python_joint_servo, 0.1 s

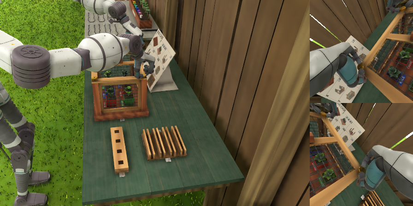R joints 81 46 -83 87 71 -49 13, 790 -185 249, -1 1 -100, 86 52 -1, 9, tips 24 36 133, 27 77 135, 9 55 79. L joints 84 45 -87 89 67 -48 21, 789 173 248, 0 1 -100, -88 48 1, 10, tips 25 -36 133, 26 -78 136, 9 -56 79. Torso joints 564. Base. Camera 576 -1374 939, 18 80 -58, 98 -20 3
right.servo_j([1.415, 0.798, -1.442, 1.525, 1.246, -0.852, 0.235])
right.gripper.move(0.009)
right.move_thumb(0.024, 0.036, 0.133)
right.move_index(0.027, 0.077, 0.135)
right.move_middle(0.009, 0.055, 0.079)
left.servo_j([1.458, 0.787, -1.513, 1.553, 1.170, -0.843, 0.366])
left.gripper.move(0.010)
left.move_thumb(0.025, -0.036, 0.133)
left.move_index(0.026, -0.078, 0.136)
left.move_middle(0.009, -0.056, 0.079)
torso.move(0.564)
base.move(0.000, 0.000, 0.000)

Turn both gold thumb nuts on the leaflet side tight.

right.servo_j([1.406, 0.796, -1.443, 1.591, 1.005, -0.938, 0.643])
right.gripper.move(0.000)
right.move_thumb(0.025, 0.042, 0.130)
right.move_index(0.027, 0.072, 0.132)
left.servo_j([1.454, 0.774, -1.493, 1.463, 1.462, -0.812, -0.096])
left.gripper.move(0.000)
left.move_thumb(0.025, -0.043, 0.131)
left.move_index(0.027, -0.071, 0.133)
left.move_middle(0.009, -0.056, 0.078)
